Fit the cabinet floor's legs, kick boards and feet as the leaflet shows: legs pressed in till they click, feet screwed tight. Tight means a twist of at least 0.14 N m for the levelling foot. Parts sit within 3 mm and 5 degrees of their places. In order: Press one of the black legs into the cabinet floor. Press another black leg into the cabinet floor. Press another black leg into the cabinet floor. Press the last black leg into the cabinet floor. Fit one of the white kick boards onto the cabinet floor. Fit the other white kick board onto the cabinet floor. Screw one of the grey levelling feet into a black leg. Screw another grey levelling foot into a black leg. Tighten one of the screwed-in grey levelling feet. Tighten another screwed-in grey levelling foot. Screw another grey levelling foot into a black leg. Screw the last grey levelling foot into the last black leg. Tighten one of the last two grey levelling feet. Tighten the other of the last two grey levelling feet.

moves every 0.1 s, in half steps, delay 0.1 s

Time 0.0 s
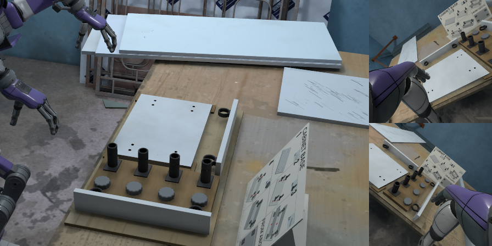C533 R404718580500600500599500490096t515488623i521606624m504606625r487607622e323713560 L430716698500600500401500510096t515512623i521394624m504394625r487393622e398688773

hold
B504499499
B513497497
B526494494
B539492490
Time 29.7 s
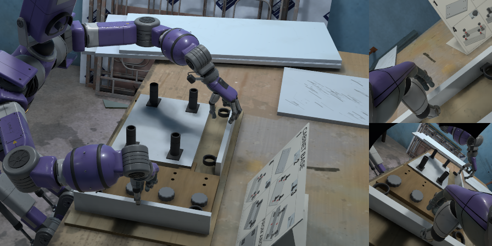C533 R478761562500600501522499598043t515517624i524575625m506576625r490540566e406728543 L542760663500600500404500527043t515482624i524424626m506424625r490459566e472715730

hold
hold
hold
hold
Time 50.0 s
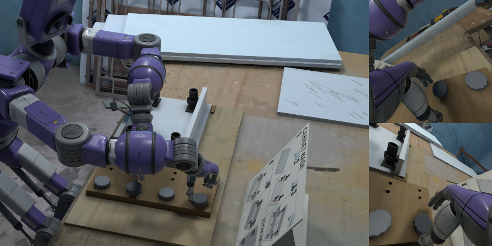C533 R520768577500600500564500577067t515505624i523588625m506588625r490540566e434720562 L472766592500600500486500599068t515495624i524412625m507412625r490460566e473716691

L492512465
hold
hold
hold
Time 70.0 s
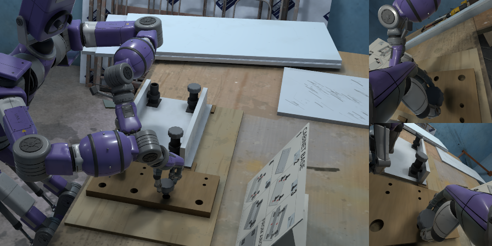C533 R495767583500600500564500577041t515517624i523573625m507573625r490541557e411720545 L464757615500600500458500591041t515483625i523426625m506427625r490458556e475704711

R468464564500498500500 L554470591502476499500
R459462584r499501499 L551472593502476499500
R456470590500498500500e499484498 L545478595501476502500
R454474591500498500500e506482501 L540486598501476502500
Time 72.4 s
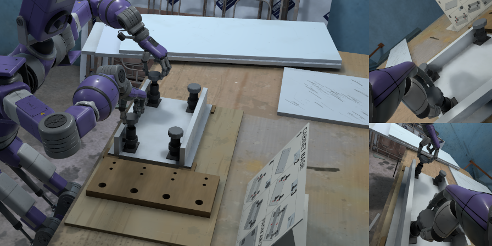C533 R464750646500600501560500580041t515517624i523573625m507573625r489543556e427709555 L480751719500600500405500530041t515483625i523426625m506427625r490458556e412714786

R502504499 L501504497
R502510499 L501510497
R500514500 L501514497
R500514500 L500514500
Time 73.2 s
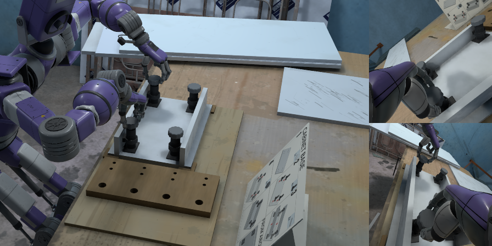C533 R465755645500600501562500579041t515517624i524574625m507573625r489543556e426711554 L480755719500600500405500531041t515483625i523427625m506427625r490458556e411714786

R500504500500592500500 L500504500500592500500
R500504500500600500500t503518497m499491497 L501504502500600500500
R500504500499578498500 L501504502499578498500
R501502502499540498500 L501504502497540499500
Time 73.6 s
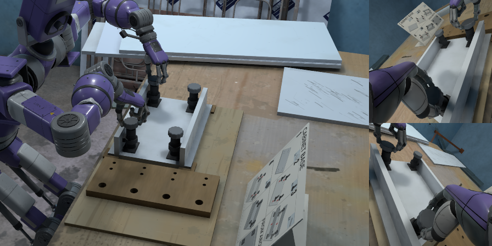C533 R465755645499600501596500527041t515517624i524574625m506573625r489543556e435711562 L480755718500600501441499581041t515483625i524427625m507427625r490457555e412714786

L500502500
hold
hold
R498502501t501509499i500496500m500496499 L498502501t500491499i499505499m500504499
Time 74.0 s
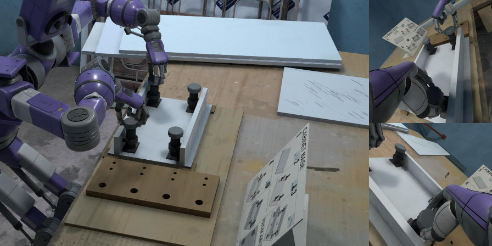C533 R465755645500600500599500510041t515517624i523573625m506572625r489543556e438711566 L480755718500600500456501590041t516483625i524426625m507427625r490457555e414714786

R498500501t500501500i500500501m500499500 L497500499t500501500i500501500m500501500
R507500503t500499500i500501500m500501500 L501500494i500499500m500499500
R513502506t500498500i500501500m500501500 L508500487t500502500i500498500m500499500
R522502519t500499500i500503499m500503500 L525500484t500501500i500497500m500497500
R532502532500500500500t501500500i500503500m500503500 L541502483t500499500i500497500m500497500
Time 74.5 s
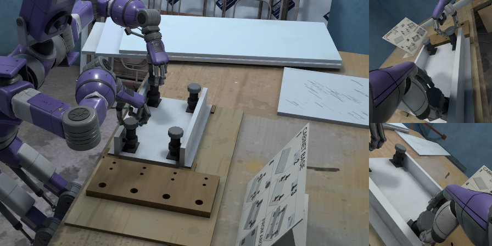C533 R466755646500600500599500510049t514510624i524575626m506574625r489543556e439711567 L481755717500600500456500590050t516490625i524425625m507426626r490457555e415714786

R541502531t502501500i500507500m500508500r500499504 L544502476500500500500t499498500i500493500m500492500r500502504
R544502517i500506500m500507500r500499505 L533502467t500493500r500501505
R543502493t498508500r501499505 L514502455t503490500r500501506
R539502475t495510500r501499505 L494500454t506488501r500501506
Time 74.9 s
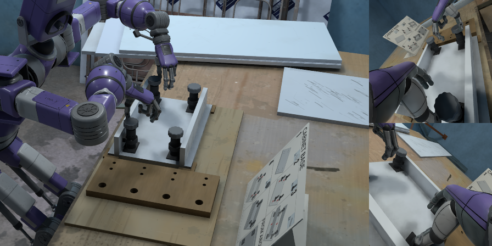C533 R474755652499600500599500510063t521503624i524582626m506581625r489542560e443711573 L489755713500600500456500590065t508498623i524418625m507418626r490458559e424713783

R525502462t490510500r500499505 L474500460t511489501r500501505
R507504452t488505500r500499504e471500459 L460502471t515493501r500501504
R485504455t486497500e468496459 L452502493t517501501
R468504466t488491500 L455504515t513508501
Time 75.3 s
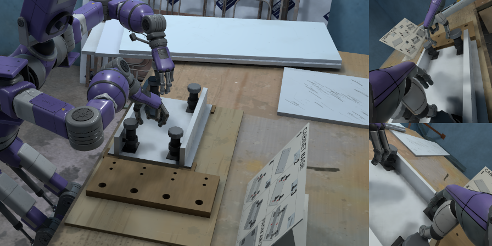C533 R479755644500600500600500509044t518523624i524582625m506582625r490541565e440712568 L485755705500600500457500590045t513477623i524417625m507417626r490460565e427713782

R460504486t493486500 L468504532t507512501
R456504502t499485500 L485504543t500514501
R463502519t503487500 L505502544t497513501
R474500533t507491501 L522502538t495510500
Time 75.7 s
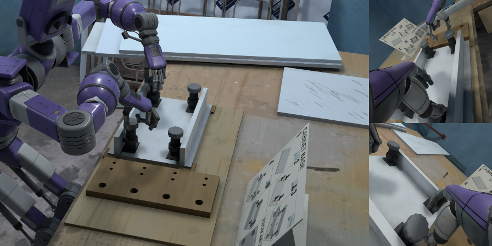C533 R470756642500600500599500510057t505511623i524582625m506582625r490540565e436712563 L479756711500600500456500590055t526488624i524417625m507417626r490460566e418713785

R492500543t509495501 L536502522t494506500
R510502541t510500501 L544502505t492501500
R527502530t509504501 L541500486t491496500
R540502517t506507501 L533500469t490491500
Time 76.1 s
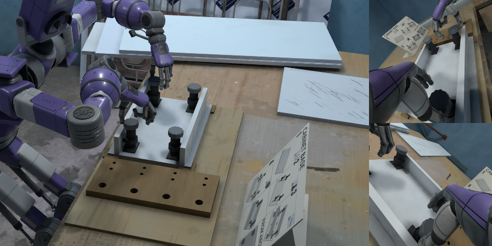C533 R470756651500600500599500511067t517500624i524582625m506582625r490540565e442712572 L486756715500600500456500590070t517502624i524417625m507417626r490460566e422713784

R543500496t502510501e501498502 L515500457t494487500
R538500478t497512500e489494483 L496500453t501486501
R525500462t493511500 L475500461t508488501
R510502453t490507500 L461502473t513492501
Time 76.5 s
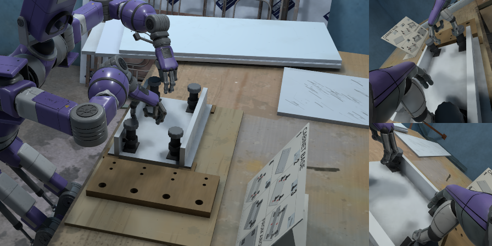C533 R478756649500600500600500510052t528516624i524582625m506582625r490540565e441711570 L488756707500600500457501590052t502485623i524417625m507417626r490460566e427713782

R488504455t488498500 L452502493t515500501
R468504466t486492500 L454504513t515508502
R457504485t488486501 L470504534t510513502
R454504503t494482501 L486504545t504516502
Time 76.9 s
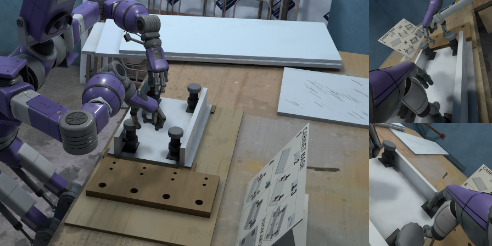C533 R475756641500600500600500510044t511523623i524582625m506582625r490540565e437712564 L480756706500600500457500590045t521477623i524417625m507417626r490460566e423713783

R462504522t500483501 L505504544t497516501
R472502535t506488500 L522502538t495512500
R493502540t508494501 L537502524t493507499
R510500541t509499501e529490538 L543502508t492502500
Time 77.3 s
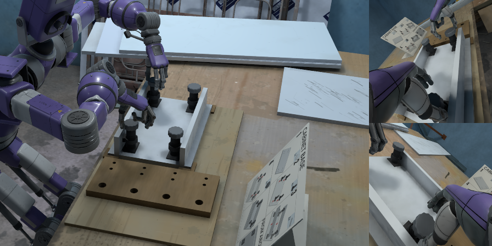C533 R468757646500600500599500511065t507502623i524582625m506582625r490540565e438712566 L481757715500600500456500590064t524497624i524417625m507417626r490460566e417713785

R527500530t508504501e521490529 L539500487t491497500
R538500518t507508501e514500522 L533500469t491492500
R543502496t503511500e501504502 L515500457t495488500
R541502478t498513500 L496500453t501487500
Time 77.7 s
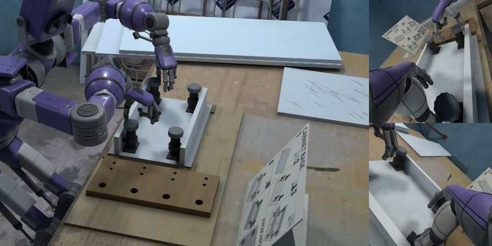C533 R474757652500600500599500510068t521499624i524582625m506582625r490540565e443712573 L489757712500600500456500590068t508500623i524417625m507417626r490460566e424713783

R527500461t493514500 L477500460t508488501
R509502451t491509500 L460500471t514491501
R487502451t489500501 L450502489t516498502
R468504461t486493501 L451504513t515507502
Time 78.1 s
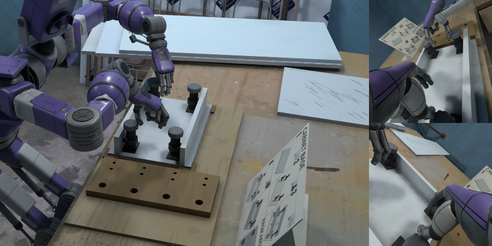C533 R479757644500600500600500509045t523523623i524582625m506582625r490540565e440712568 L484757705500600500457500590045t508478622i524417625m507417626r490460566e427713782

R454504480t488487501 L463504536t510512502
R446504497t492483501 L476504551t505517502
R446502520t499485500e508492509 L499500560t499516501
R453500535t502490500 L517500556t496509500
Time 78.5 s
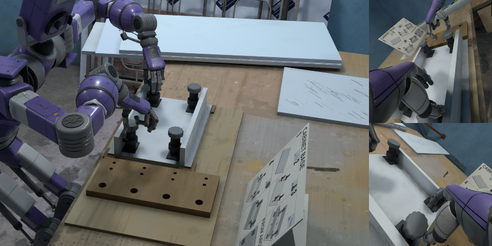C533 R469757641500600501599500510056t508512624i524582625m506582625r490540565e435713562 L477757712500600500456500590056t522488625i524417625m507417626r490460566e416713785

R471500526t505498500 L516500535t494500500
Rt506503500 Lt494496500
Rt505505500 L500500500
hold
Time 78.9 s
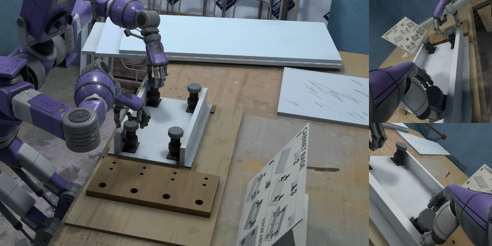C533 R464757645500600500599500510059t513508624i524582625m506582625r490540565e438712566 L480757719500600500456500590058t516491625i524417625m507417626r490460566e413713786

Rt501503500i500497500m501497500 Li500503500m499503500
R503500498t500506500i500495500m501495500 L502500499t499496500i500505500m499505500
R505500497500502500500i500495500m500495500 L503500498500502500500i500505500m500505500
Rt500505500i500495500m500495500 Lt500496500i500505500m500505500
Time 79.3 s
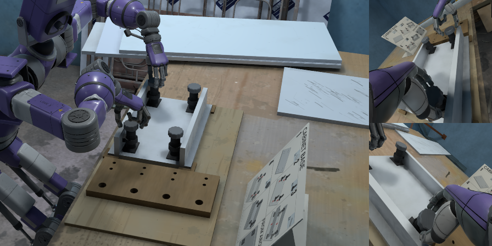C533 R465757645500600500599500510051t515513624i524579625m507579625r490540565e438712566 L480757719500600500456500590052t515488625i524421625m506421626r490460566e413713786

R503500501500502500500t500500501i500495500m500495500 L500500500500502500500t500496500i500505500m500506500
Ri500495500m500495500 Lt500496500i500505500m500506500
R500500500500502500500i500495500m500495500 L500500500500502500500t500495500i500505500m500506500
Ri500495500m500495500 Lt500496499i500502500m500502499
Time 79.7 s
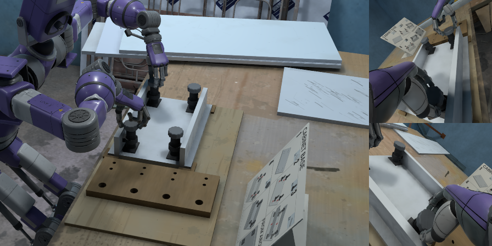C533 R465757645500600500600500508045t515513625i524573626m506572625r490540565e439712567 L480757718500600500458500591044t515485625i524426626m506426626r490460566e414713786

R500500500500506500500i500499500m500499500 L500500500500506500500t501489498i499504499m500504498r500500498
R498500501500524500500t501508499i500497499m500497499 L500500500500524500500t501483497i499507498m500507497r500500497
R497500499500546500500t501515498i499494499m500495498r500500497e530490543 L500500500500546500500t501482497i499508498m500508497
R500500500500558500500t502519497i499491498m499491497e534466556 L499500498500558500500t499482497i499510499m500510498r500500497
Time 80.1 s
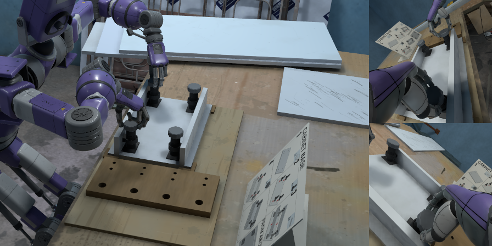C533 R465757645500600501600500496043t514514625i524573625m507573626r490540565e440712569 L480757718500600500470500595042t517483624i523426625m506427625r490460564e415713786

R499500498498562501500m499490497r500500497e531440559 L499500498500560500500m500509498r500500497
R499500498498564501500t505519497i498490498m499488497r500500497e524430563 L499500498500562500500t496482497e528504492
R499500498500562500500e517432563 L499500498500562500500i500509498r500500497
R499500498500538500500t507518497m500489497r500500497 L502500499501540502500t493482496
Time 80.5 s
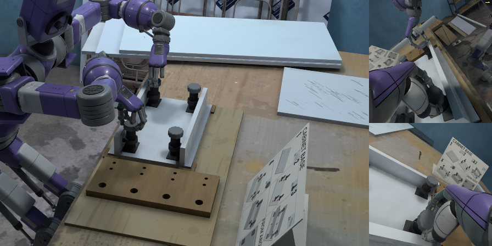C533 R465757645500600500588500452041t511516624i525571625m506572625r490541561e446701581 L480757718500600499514501599041t520483625i523427626m505428625r490460561e425714783

R499500498500514500500 L502500499r500499497
Rt510518497i498489498r500501497 Lt489482496
hold
Lt487482496r500499499
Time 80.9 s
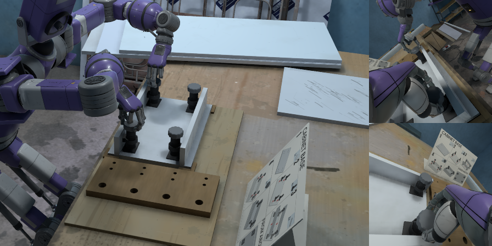C533 R465757644500600500582500442040t511516624i524571626m506570625r490541558e447697585 L480757718500600499525501597040t522483624i524427625m505428625r490459557e429714781

Rt510519497r500501498
R501500502500498500500t505509499i499495499m500495499r500500499e498488504 L502500499502498499500t493491499i500504499m501504499
R501500502500490500500t499500500i500499500m500499500r500500501e493480497 L502500499502492499500t501500500i500500501m500501500r500501501
R501500502500482500500t500499500i500501500m500501500e489476490 L502500499499484498500t501501500i500499500m500499500
R501500502500478500500t500499500i500502500m500502500 L500500500500480500500t500501500i500498500m500498500
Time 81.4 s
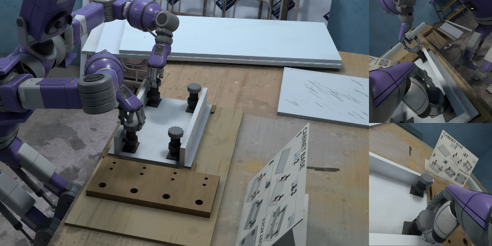C533 R465757644501600500584499445042t511515624i524572626m506571626r490542556e447694585 L480757718500600500522500598042t522484625i524427625m506428625r490458557e428714781

R500484500500484500500t500499500i500502500m500503500e487480487 L501484502500482500500t500501500i500497500m500497500
R502460499501492502500t500498500i500502500m500503500e482468488 L504456500500486500500t500502500i500497500m500497500
R507436500t502493500i500510500m500511500r500499503e481464489 L506440498500482500500t497507500i500491500m500490500r500500503
R517424496500502500500t503489500i500514500m500515500r500499505e480464491 L509442499500476500500t495510500i500488500m500487500r500501505
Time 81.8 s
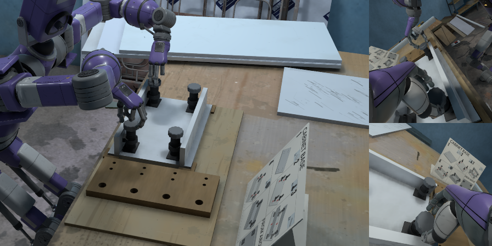C533 R465753645500600500590500455047t511512624i524574626m506574626r490542558e444689582 L481753718500600500508500600047t522486625i524424626m505425626r490459558e426713782

R520426494t503493500r500499506 L513450499500470500500t495507500m501489500r500501506
R519438497t502498500m500506499r500499505 L514458496500466500500t496503500r500500505
R514462496 L512462497500466500500r500500503
R508482497r500500502 L513462499500468500500r500500502
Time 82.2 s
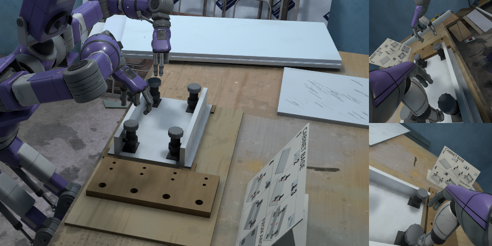C533 R469738644500600500589500455069t514504624i524588626m506588626r490540564e440682580 L483742717500600500487500599067t517495625i524412626m506412626r490460564e425712782

L511472498500476500500
hold
L502498499
hold
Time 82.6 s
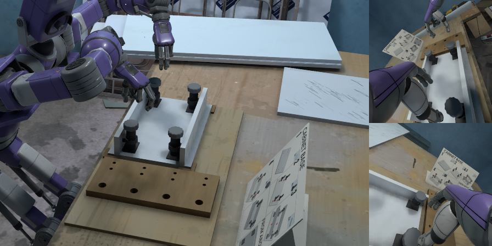C533 R470736644500600500589500455068t514505624i524588626m506589625r490540566e439681580 L485736717500600500470500595068t516495625i524412626m506412626r490460566e425711782

hold
hold
hold
hold
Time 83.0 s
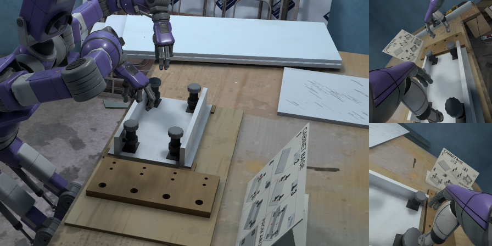C533 R470736644500600500589500455068t514505624i524588626m506589625r490540566e439681580 L485736717500600500470500595068t516495625i524412626m506412626r490460566e425711782

hold
hold
hold
hold
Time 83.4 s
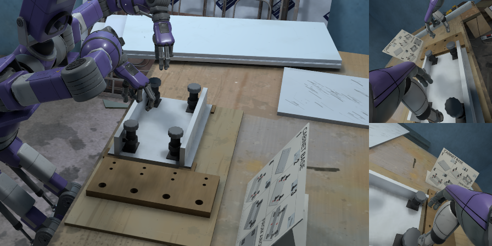C533 R470736644500600500589500455068t514505624i524588626m506589625r490540566e439681580 L485736717500600500470500595068t516495625i524412626m506412626r490460566e425711782

done
